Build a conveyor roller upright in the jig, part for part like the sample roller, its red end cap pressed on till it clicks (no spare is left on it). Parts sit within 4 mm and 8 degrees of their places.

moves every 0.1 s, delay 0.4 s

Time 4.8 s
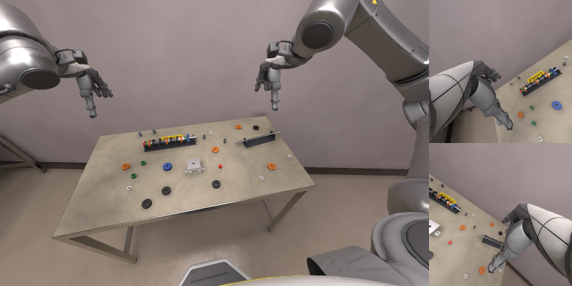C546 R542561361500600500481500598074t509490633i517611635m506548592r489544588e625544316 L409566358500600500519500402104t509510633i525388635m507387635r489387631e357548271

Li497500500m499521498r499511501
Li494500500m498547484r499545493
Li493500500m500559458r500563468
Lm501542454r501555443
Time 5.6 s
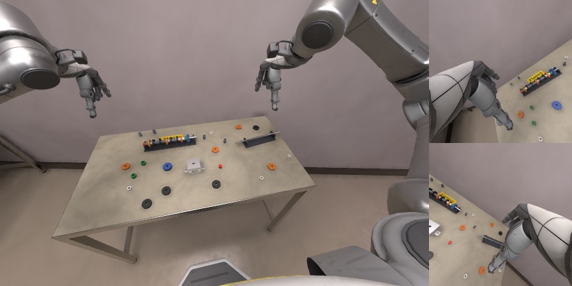C546 R542561361500600500481500598073t509490633i516612634m507547580r489544572e625544316 L409566358500600500519500402078t509510633i518387634m505444607r487443613e357548271

hold
hold
hold
hold
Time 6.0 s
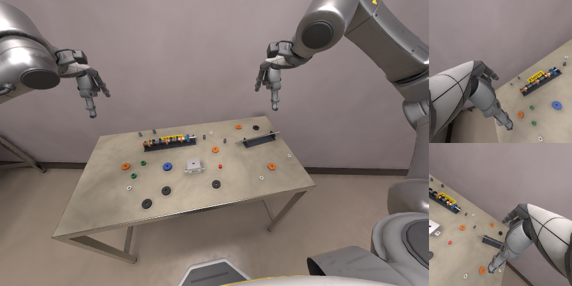C546 R542561361500600500481500598073t509490633i516612634m507547580r489544572e625544316 L409566358500600500519500402073t509510633i516388634m507453583r489457572e357548271

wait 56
Rt501505501i500493501 L502508499t501495501i500507501
Rt501508501i500490501 L505518499t501492501i500510501
Rt502511501i500488501 L508529498500501499500t502489501i500512501
Rt502511500i500489500 L510537498501501498500t502489500i500511500
Rt502509500i500489497 L511540499501501498500t502491500i500511500
Rt502509496i500489493 L511540499t502491500i500511500
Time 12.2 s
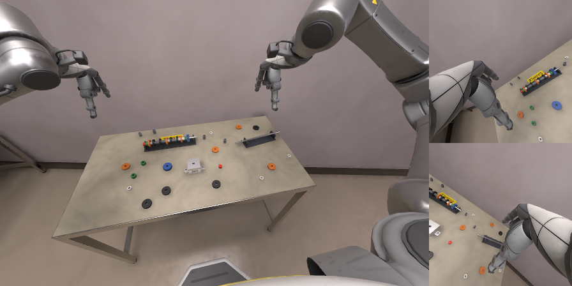C546 R542561361500600500481500598072t509491633i516610635m507547580r489544572e625544316 L410567358500600500519500402072t509509633i516390635m507453580r489456572e357548271

Rt502509493i500490490 L511540499500501499500t502491500i500505500
Rt502510490i500491491 L511541498500502498500t502492500i500505500
Rt502510491i500491495 L511541498t500493500i500509500m500500499r500500499
Rt502510495i501490498 L510540498501501499500t500502500i500501500m500501500
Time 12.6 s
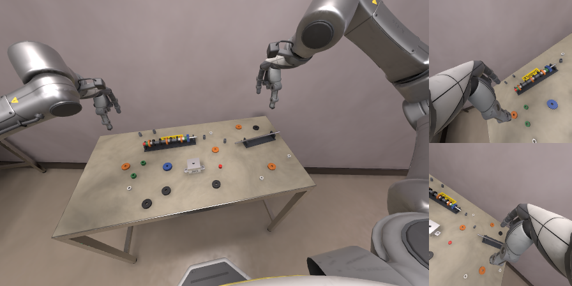C546 R542561361500600500481500598050t511505634i516594635m507547580r489544572e625544316 L414582358502600500517500402050t511495634i516405635m507453580r489456572e357557270

Rt502509498i501494500 L511540499501501498500t500500499i500499500
Ri501494500 L511540499501501498500t500500499i500497500m500500501e507526498
Rt501504500i501495500 L511540499501501499500t500498500e507524498
Rt500503500i500496500 L511541499501501499500
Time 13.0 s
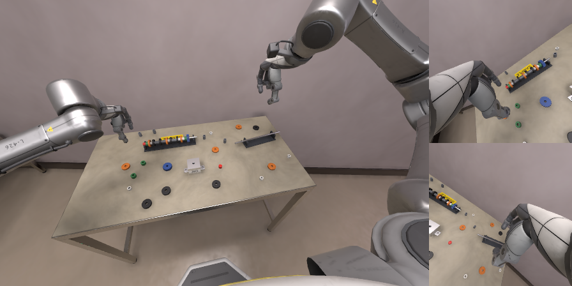C546 R542561361500600500481500598033t514516626i516582625m507547580r489544572e625544316 L418598358504600500516499401038t512487634i516412635m507453580r489456572e359569270

Rt501503500 L511540499500501498500
Rt500502499i500498499r500500499 L510539498500501498500
Rt500507498i501493497m500500498r500500498 L508531498501501499500
Rt500501500i500499500m500500501r500499500 L506522499
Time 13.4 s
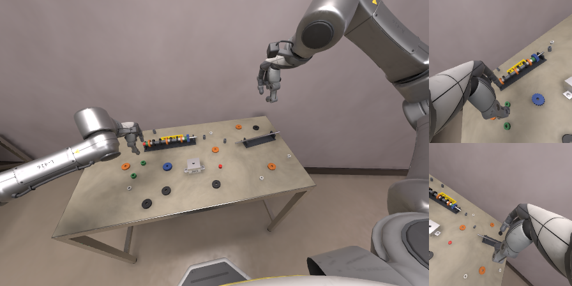C546 R542561361500600500481500598018t516526623i518573624m507547580r489544572e625544316 L424618358506600501514500401036t513485633i516413636m507453581r489456571e362580269

Rt500504499i500496499m500500499r500500499 L503511499
Rt500499501i500504501m500500501r500500501
hold
Rm500500501 L500499499
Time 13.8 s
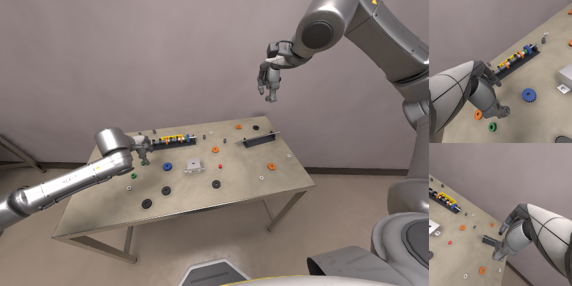C546 R542562361500600500481500598013t516529622i518569623m507547580r489544571e625544316 L428635358508600501512500401036t513485634i516413636m507453581r489456571e365591267

hold
Ri499500500
R500499498 L500499498
L500498498
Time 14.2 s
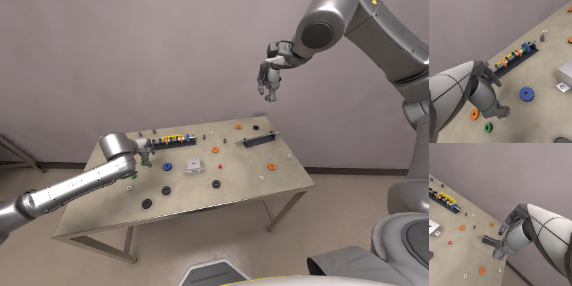C546 R542562361500600500481500598011t516531622i518570623m507547580r489544571e625544316 L429638358508600501512500401036t513485634i516413636m507453581r489456571e366593267

R500498498
hold
hold
hold
hold
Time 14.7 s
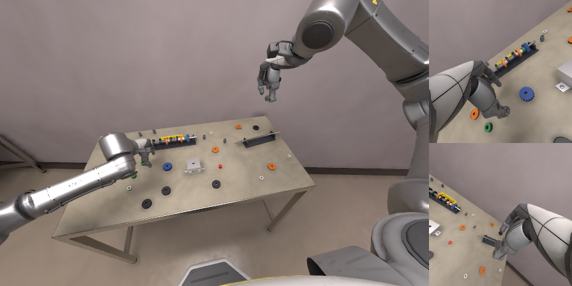C546 R542561361500600500481500598012t516531622i518571623m507547580r489544571e625544316 L429638358508600501512500401036t513485634i516413636m507453581r489456571e366593266

R500500500500502501500
R501501502499505504500
R502501504498507506500
R504502506498510508500
R505502508497514511500
R507503511496518514500e507504493
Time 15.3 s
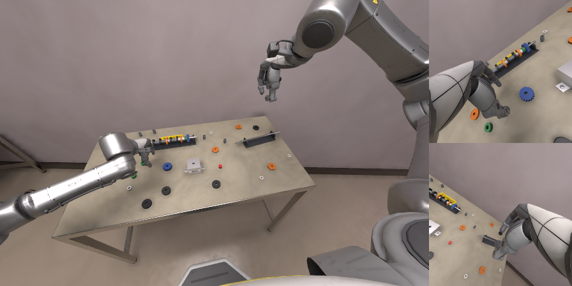C546 R542561361500600500481500598012t516531622i518571623m507547580r489544571e625544316 L429638358508600501512500401036t513485634i516413636m507453581r489456571e366593267

R509504514496520516500e507503492
R509505514495522518500e507506492
R502504510493523522500e506509494
R486503500488520528500e505510496
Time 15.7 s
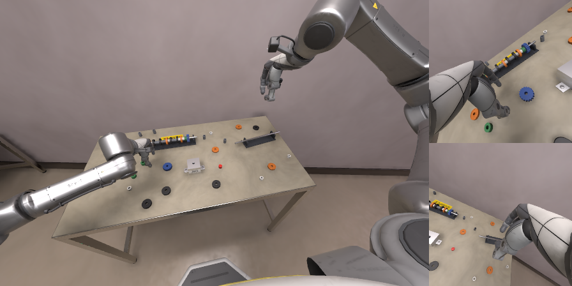C546 R543563364487599497497503600012t516531622i518571623m507547580r489544571e626546315 L429638358508600501512500401036t513485634i516413636m507453581r489456571e366593267

R466497486482515535500e502512498
R452488475475512540500e497514503
R450477470469511543500e497516503
R455469472463513545500e498516501
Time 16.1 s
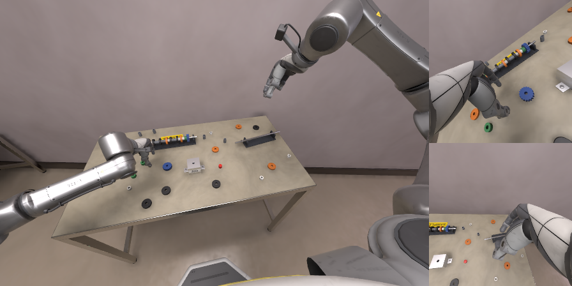C546 R544564370458591497527516595012t516531622i518571623m507547580r489544571e630548311 L429637358508600501512500401036t513485634i516413636m507453581r489456571e366593267

R462460478456515545500e497518502
R472454486449516544500e496520502
R483451497443516543500e498521500
R493452509437515542500e497522500
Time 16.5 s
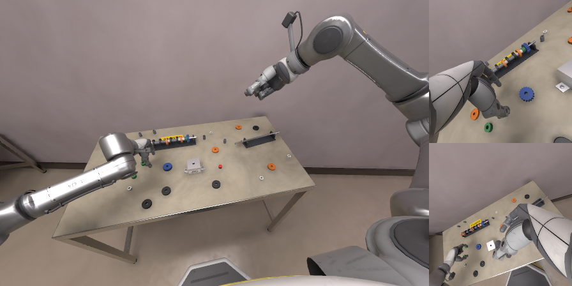C546 R524558361415550485524563574012t516531622i518571623m507547580r489544572e630553311 L429638358508600501512500401036t513485634i516413636m507453581r489456571e366593266

R502459521432513540500e496524500
R511469532428511538500e496524499
R517482541425509536500e495526499
R520494546424506536500e495525499
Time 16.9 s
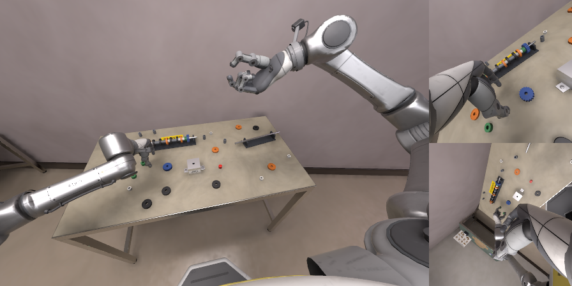C546 R511537356402479500479597508012t516531622i518571623m507547580r489544572e630559310 L429638358508600501512500401036t513485634i516413636m507453581r489456571e366593267

R519502542430503533500e496521498
R513504531441500529500e497514499
R507505521450499524500e497510500
R505515523453500520500e497508501
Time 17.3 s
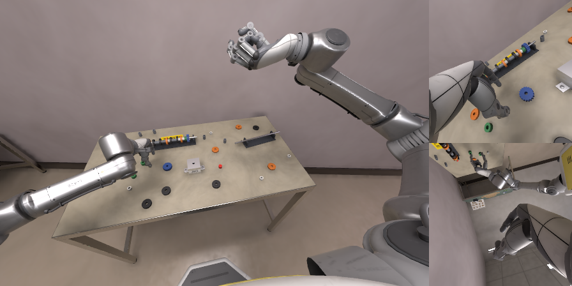C546 R516522373427462557432534435012t516531622i518571623m507547580r489544572e629567310 L429638358508600501512500401036t513485634i516413636m507453581r489456571e366593267

R513537542452508516500e496508502
R527564561452519508500
R537582563454523501500
R541589551457523498500e494512502
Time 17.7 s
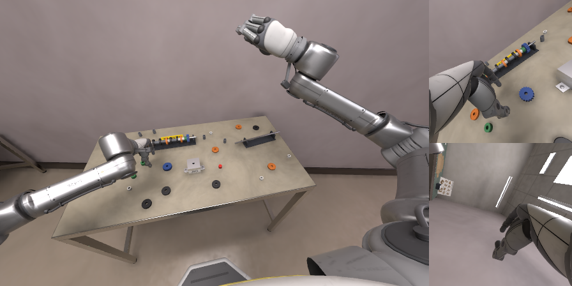C546 R522526389436501577436443448012t516531622i518571623m507547580r489544572e629571309 L429638358508600501512500401036t513485634i516413636m507453581r489456571e366593266

R540587533460521496500e494512502
R537584517462518495500e494511502
R534579505464516495500e495508502
R529572495467514495500e495506503
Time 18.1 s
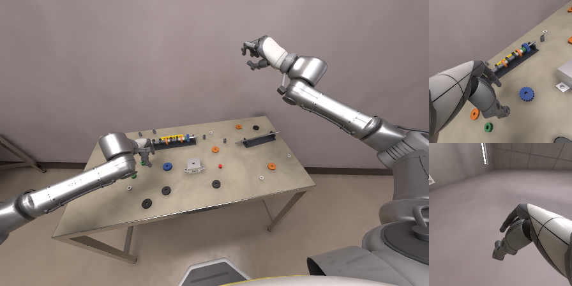C546 R534553412450548572444419514012t516531622i518571623m507547580r489544572e628574309 L429638358508600501512500401036t513485634i516413636m507453581r489456571e366593267

R525563488470511495500e495506503
R521553484474509496500e495505503
R517543482477507496500e495504503
R514533483481506497500e496503503
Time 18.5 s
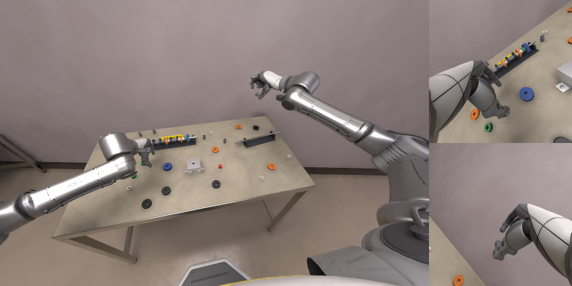C546 R551592421469585544452447570012t516531622i518571623m507547580r489544572e627578309 L429638358508600501512500401036t513485634i516413636m507453581r489456571e366593266

R511526485485504497500e496502504
R507518488489503498500e496502503
R504510491493502499500
R502504495
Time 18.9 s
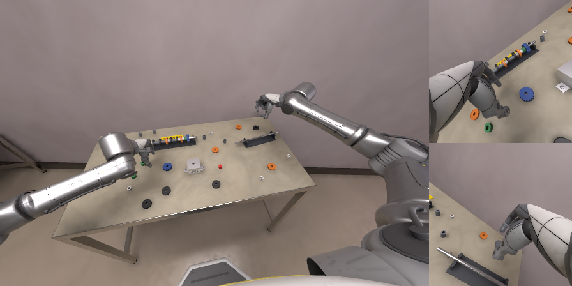C546 R561618414477597510462482591012t516531622i518571623m507547580r489544572e626580308 L429638358508600501512500401036t513485634i516413636m507453581r489456571e366593266

R500500498499500499500
hold
hold
hold
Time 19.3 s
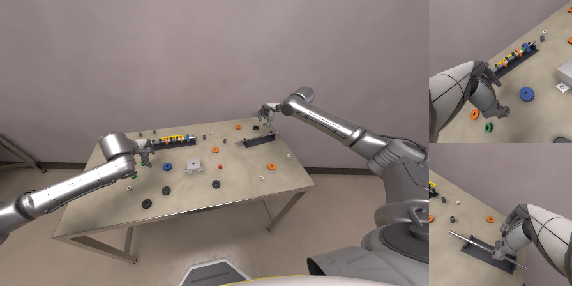C546 R565627408480598494467499594012t516531622i518571623m507547580r489544572e625581308 L429638358508600501512500401036t513485634i516413636m507453581r489456571e366593266

hold
hold
hold
hold
R500506499
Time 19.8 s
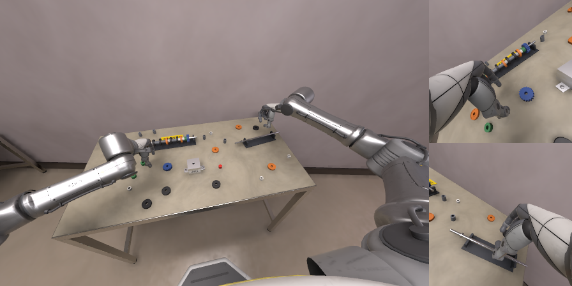C546 R565627408480598493467500594012t516531622i518571623m507547580r489544572e625581309 L429638358508600501512500401036t513485634i516413636m507453581r489456571e366593266

R500514499
R499524499
R500530499
R500527499
R500518498
R500509498
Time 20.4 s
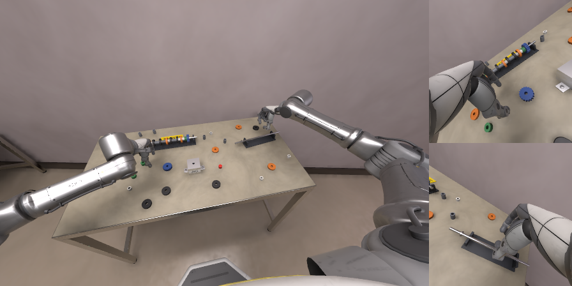C546 R565630408480598493466500594012t516531622i518571623m507547580r489544572e625582309 L429638358508600501512500401036t513485634i516413636m507453581r489456571e366593266

R499503499
hold
hold
hold
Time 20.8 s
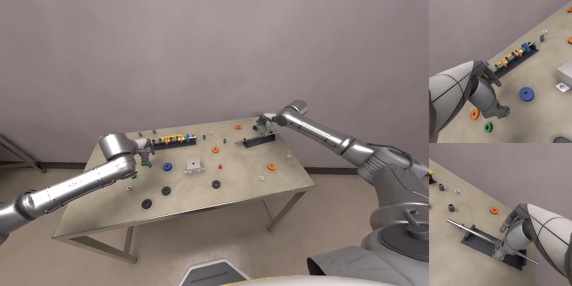C546 R565642408480598493466500594012t516531622i518571623m507547580r489544572e623588308 L429638358508600501512500401036t513485634i516413636m507453581r489456571e366593266

R500505499t500502500i500499500
R500512498t501505499i501496499m500500499r500500499
R499517498t500501500i500499500m500501500r501500500
R499519499m500500501
R499515499m500500501
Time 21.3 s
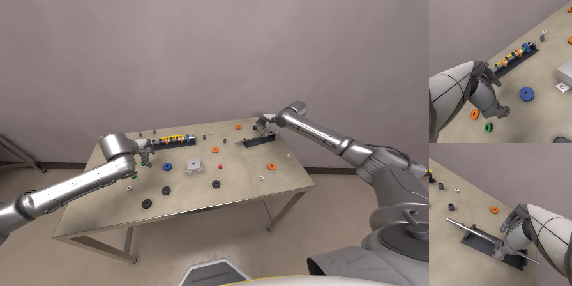C546 R565643408480598493466500594012t516531622i518571623m507547580r489544572e622589308 L429638358508600501512500401036t513485634i516413636m507453581r489456571e366593266

R500509499
R500503499
Rr499500500
hold
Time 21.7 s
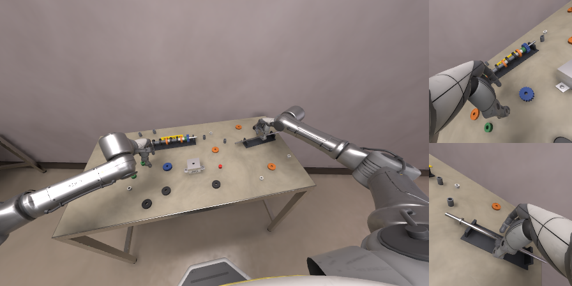C546 R565650408480598493466500594009t517533622i518570623m507547580r490544571e620592307 L429638358508600501512500401036t513485634i516413636m507453581r489456571e366593266

Rt500504500i500497500
Rt501505500i501496500
Rt501505500i501495500
Rt501505500i501495500
Rt501505500i500495500
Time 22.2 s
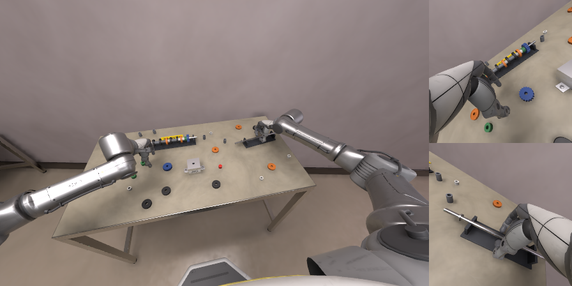C546 R565653408480598493466500594010t517532622i518570623m507547580r489544571e620593307 L429638358508600501512500401036t513485634i516413636m507453581r489456571e366593266

Rt501505500i500495500
Rt501505500i499500500
Rt501505500i500501500
Rt500505498i501494497m500500499
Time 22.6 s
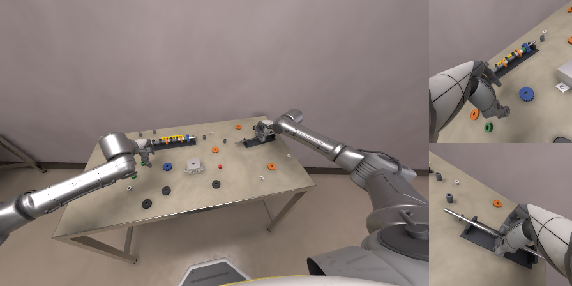C546 R565653408480598493466500594002t517537622i519565624m507547580r489544571e620593307 L429638358508600501512500401036t513485634i516413636m507453581r489456571e366593266

Rt501513494i503484492m500500497r500500497
Rt502521488i505476485m500500496
Rt502523487i505476485m500500496r500500497
Rt503524487m500500497r500500497
